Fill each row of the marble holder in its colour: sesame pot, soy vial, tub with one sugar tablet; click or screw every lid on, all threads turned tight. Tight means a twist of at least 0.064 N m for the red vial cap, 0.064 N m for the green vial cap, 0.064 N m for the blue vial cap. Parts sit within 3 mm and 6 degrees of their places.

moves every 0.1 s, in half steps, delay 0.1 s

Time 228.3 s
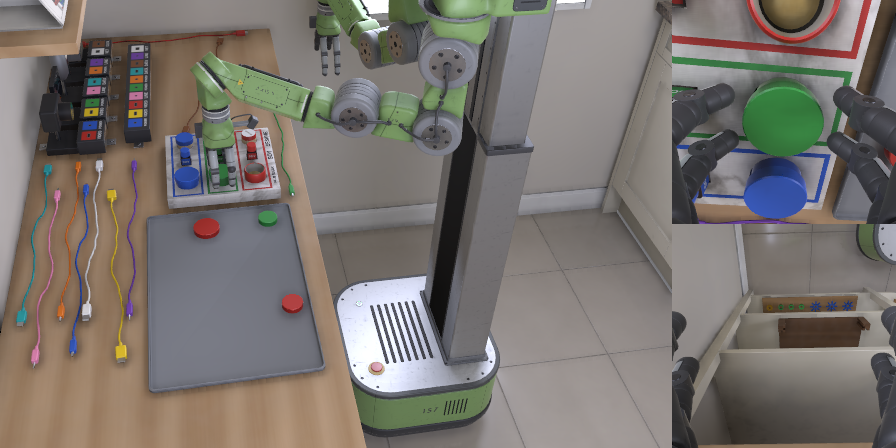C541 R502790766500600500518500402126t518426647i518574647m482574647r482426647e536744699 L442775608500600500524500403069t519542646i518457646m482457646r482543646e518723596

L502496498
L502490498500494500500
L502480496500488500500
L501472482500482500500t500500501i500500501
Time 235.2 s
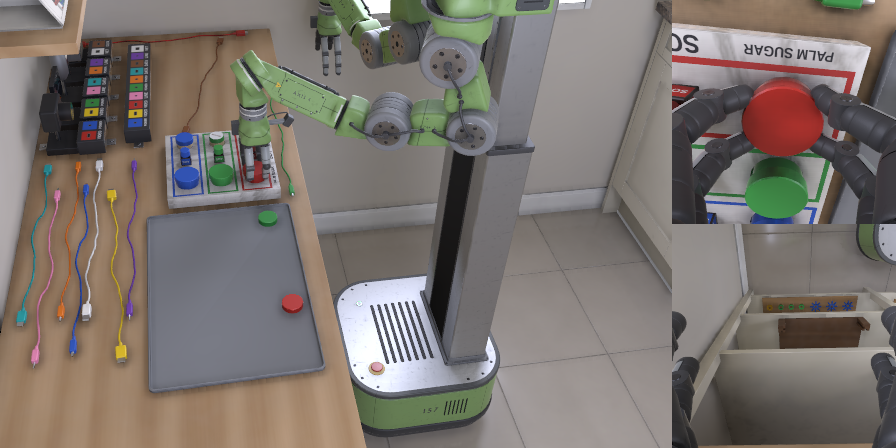C541 R502790766500600500518500402126t518426647i518574647m482574647r482426647e536744699 L461776612499600500525501403036t519524646i518473645m482472645r482526645e535730595

L502500498
hold
hold
hold
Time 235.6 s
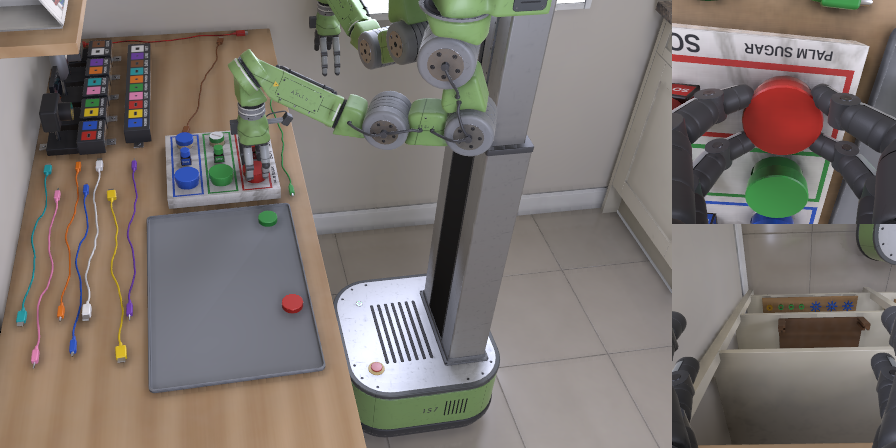C541 R502790766500600500518500402126t518426647i518574647m482574647r482426647e536744699 L461775612500600500525500403036t520524646i518473646m482472646r482526645e535729595

L504502498t499486496i500519495m500519495r500482495
L504500498t500501500i500501500m500501500r500499500
Li500499500m500499500r500501500
Lt500501500i500499500m500499500r500501500
Lt500501500i500499500m500499500r500501500
Lt500502500i500498500m500498500r500502500
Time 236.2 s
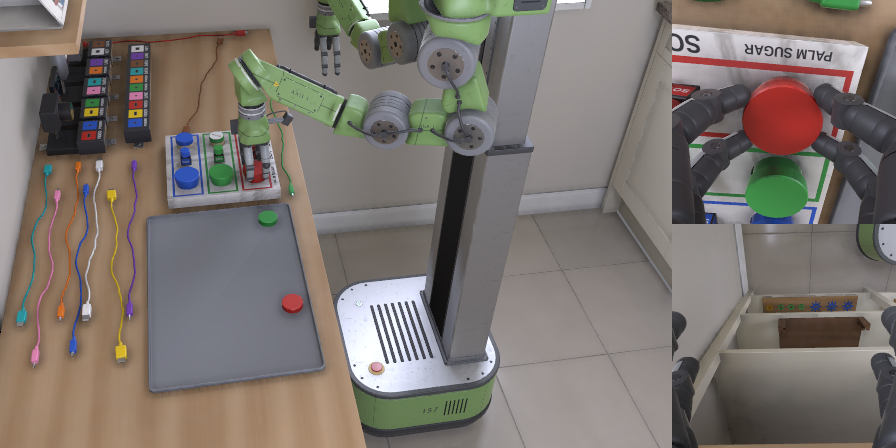C541 R502790766500600500518500402126t518426647i518574647m482574647r482426647e536744699 L461775612500600500525500403041t520527647i518470646m482469646r482529646e535729595

Lt499511500i500491500m500491500r500509500
L502500498t499513499i500489500m500489500r500511500
Lt499509500i500493501m500492501r500508501
Lt499502500i500498500m500499500r500503500
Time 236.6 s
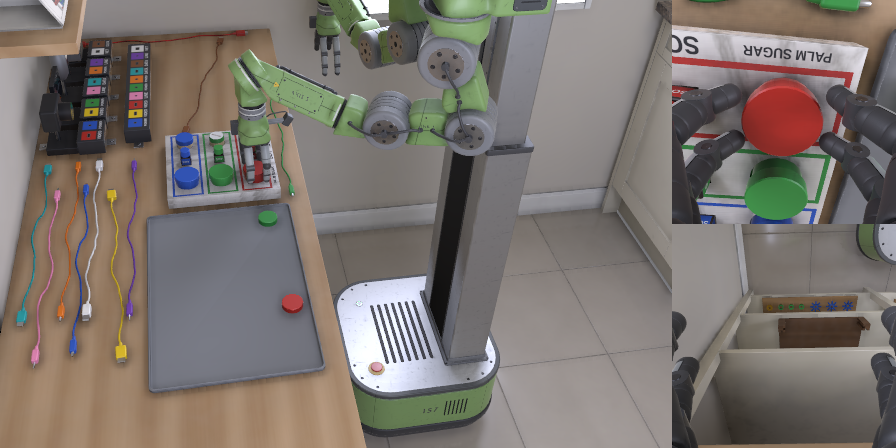C541 R502790766500600500518500402126t518426647i518574647m482574647r482426647e536744699 L462775612500600500525500403062t519539646i518461646m482460646r482538646e535729595

L502492498
L502482498i500502500m500503500r500499500
L501472488i500501500
L495466470500502500500
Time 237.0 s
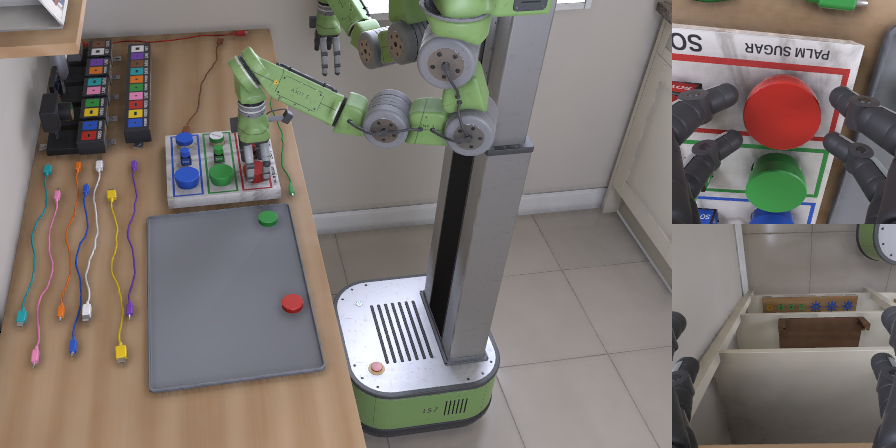C541 R502790766500600500518500402126t518426647i518574647m482574647r482426647e536744699 L461772611500600500525500403060t518538646i518462646m482462646r482538646e535727594

L491470443
L486482415500502500500
L485492395
L491496389500502500500
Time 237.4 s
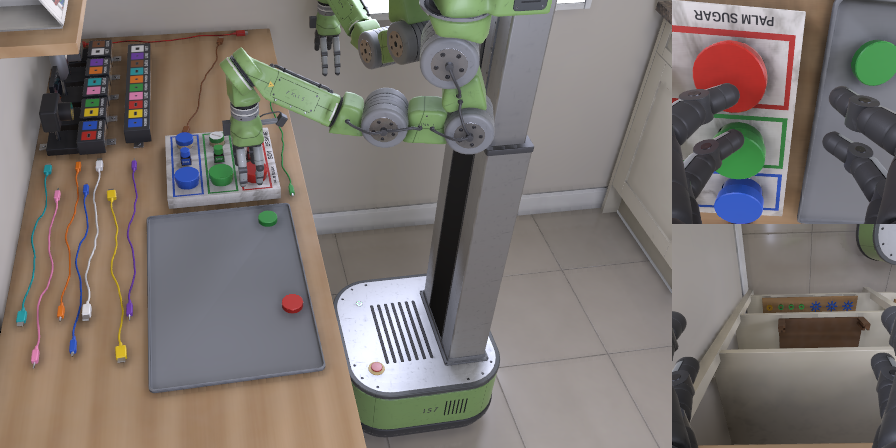C541 R502790766500600500518500402126t518426647i518574647m482574647r482426647e536744699 L459768598500600500523500403059t518538646i518462646m482462646r482538646e533726592

L497498390498502500500
L505500392498502500500
L511498392498502502500
L519498395498502502500
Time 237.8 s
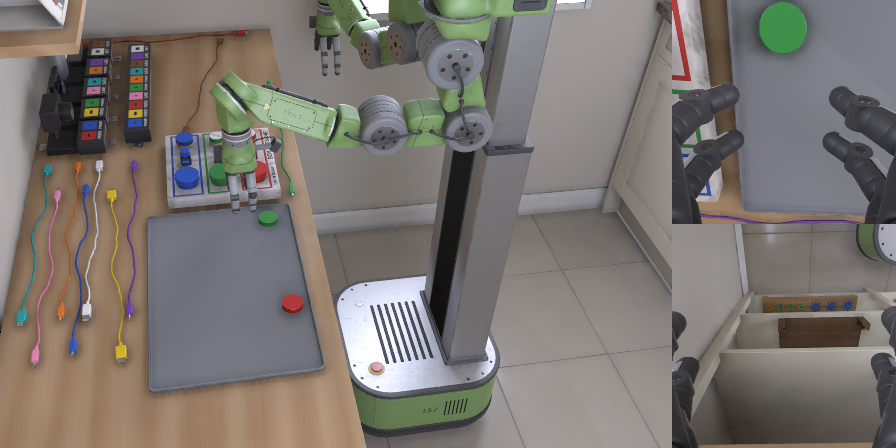C541 R502790766500600500518500402126t518426647i518574647m482574647r482426647e536744699 L458768571500600500522500402059t518538646i518462646m482462646r482538646e531726583

L525500395498502500500
L533500397500504500500
L541500398
L547500402498502500500
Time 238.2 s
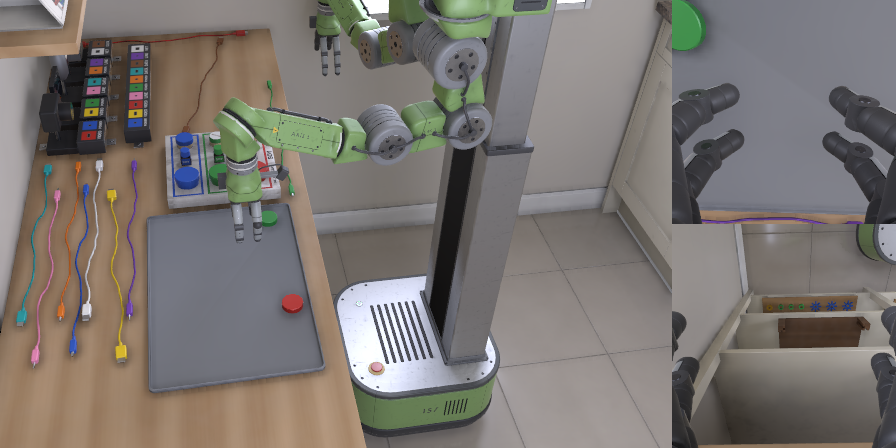C541 R502790766500600500518500402126t518426647i518574647m482574647r482426647e536744699 L464768549500600501519501402059t518538646i518462646m482462646r482538646e532727577

L552498406
L560498411498502500500
L566502413
L570508417498502500500
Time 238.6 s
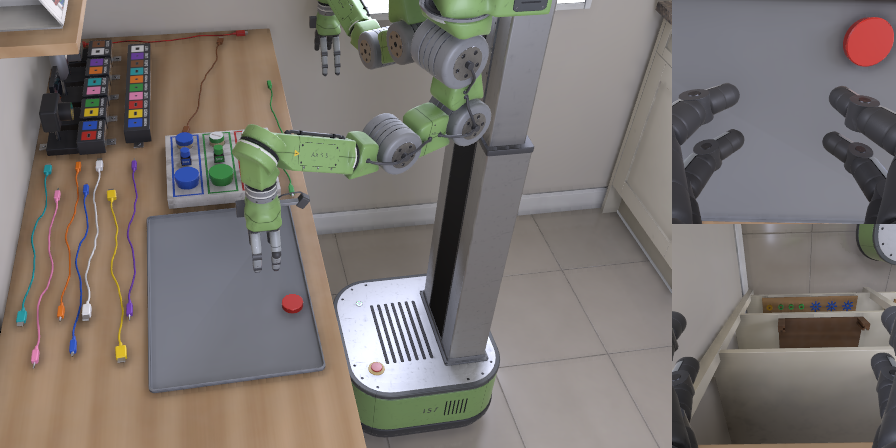C541 R502790766500600500518500402126t518426647i518574647m482574647r482426647e536744699 L476768529500600500518500402059t518538646i518462646m482462646r482538646e536728571

L563518431
L550532450498502500500
L531536469
L517532487500502500500
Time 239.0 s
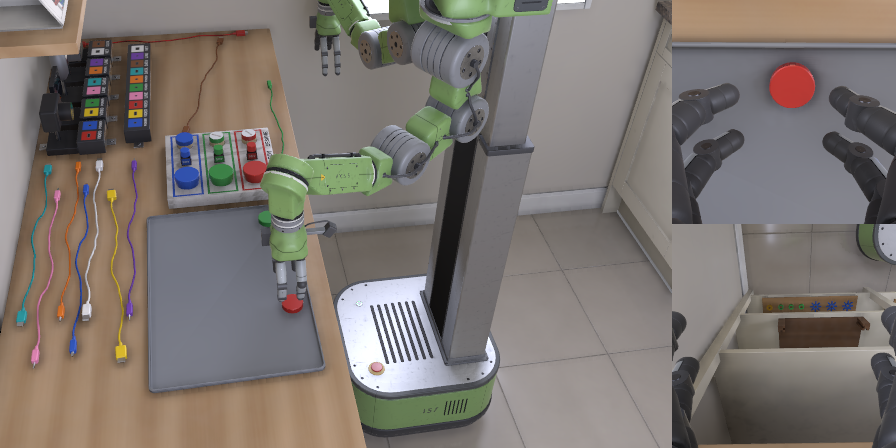C541 R502790766500600500518500402126t518426647i518574647m482574647r482426647e536744699 L487774517500600500517500401059t518538646i518462646m482462646r482538646e540734568

L506520496
L502508500
hold
hold
hold
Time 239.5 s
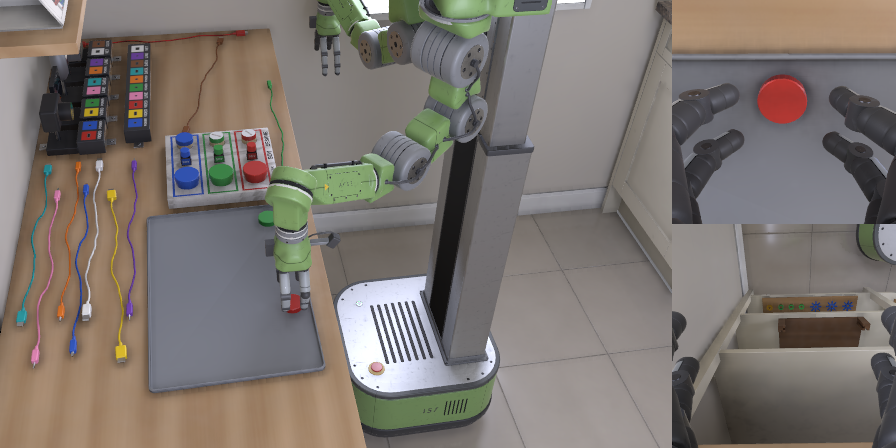C541 R502790766500600500518500402126t518426647i518574647m482574647r482426647e536744699 L487777516500600500516500401059t518538646i518462646m482462646r482538646e540735568

hold
L502500502
hold
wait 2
L502514500t500495500i500505500m500505500r500495500
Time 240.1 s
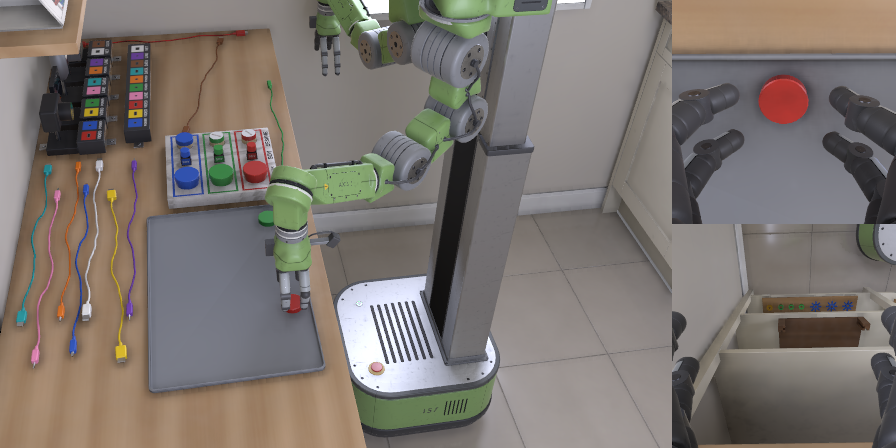C541 R502790766500600500518500402126t518426647i518574647m482574647r482426647e536744699 L487777517500600500516500401059t518538646i518462646m482462646r482538646e540735568

L502526500
L502532500498500500500t500495500i500505500m500505500
L502530500t500495500i500505500m500505500r500495500
L502522502500500500500t500495500i500505500m500505500r500495500
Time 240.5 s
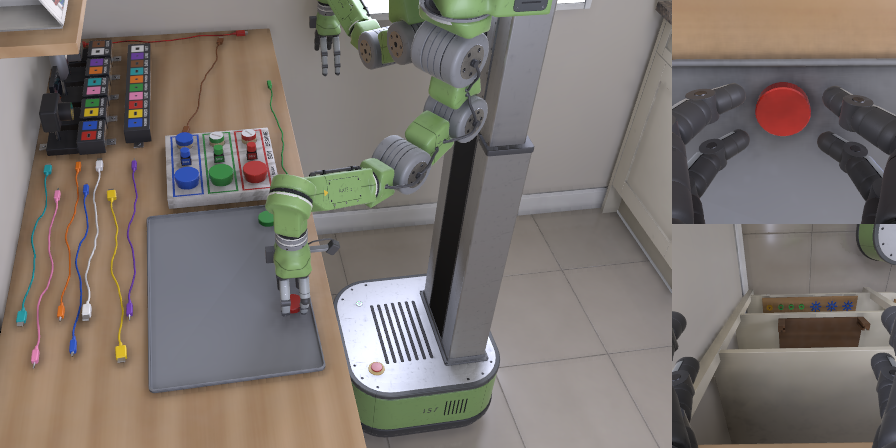C541 R502790766500600500518500402126t518426647i518574647m482574647r482426647e536744699 L487782517500600500516500401050t518533647i518467647m482467647r482533646e541738569

L502510500t500495500i500505500m500505500
Lt500495500i500505500m500505500r500495500
Lt500495500i500505500m500505500r500495500
Lt500495500i500505500m500505500
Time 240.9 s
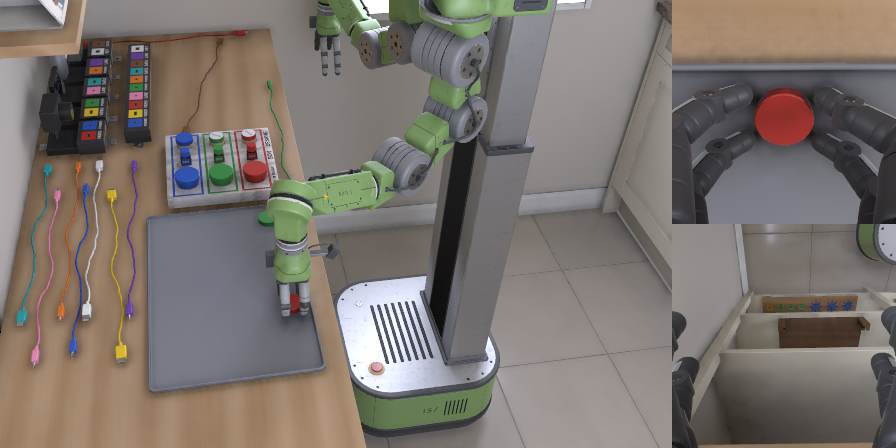C541 R502790766500600500518500402126t518426647i518574647m482574647r482426647e536744699 L487784517500600500516500401039t518526647i518472647m482472647r482528646e541740569

Lt500495500i500505500m500505500r500495500
Lt500495500i500505500m500505500r500496500
Lt500495500i500505500m500505500r500496500
Lt500495500i500505500m500505500r500496500
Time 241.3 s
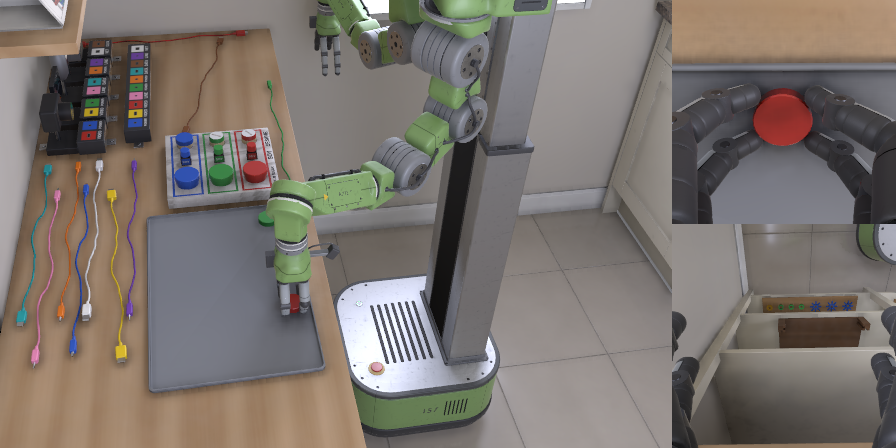C541 R502790766500600500518500402126t518426647i518574647m482574647r482426647e536744699 L487784517500600500516500401027t518520647i518477647m482477646r482523646e541740569

Lt501500500i500505500m500500501r500496500
Lt500501500i500501500m500499500r500496500
L502500500t500495498i500507498m500507498r500494498
L502490500t500484494i500520492m500521492r500481492
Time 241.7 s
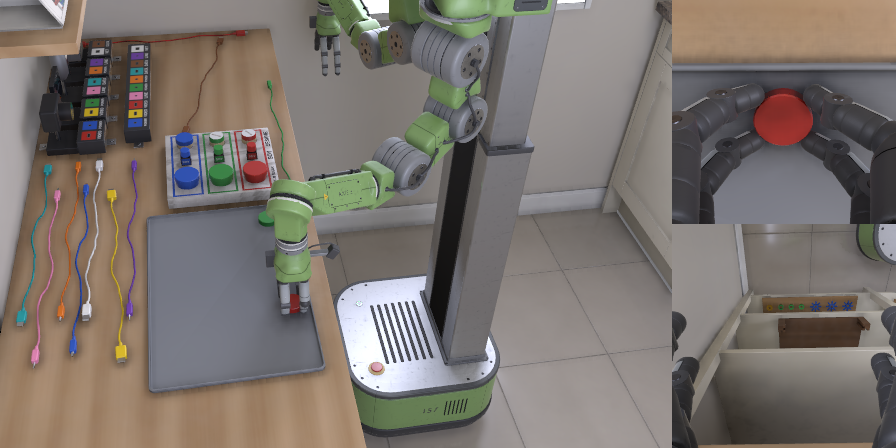C541 R502790766500600500518500402126t518426647i518574647m482574647r482426647e536744699 L487784517500600500516500401025t519520647i518479647m482478647r482520647e541740569

L502476500t500476490i500532485m500533485r500469485
L500454502500504500500t500475488i500535482m500535482r500466482
L496438508500508500500i500533483m500533483r500468484
L481430525500512500500
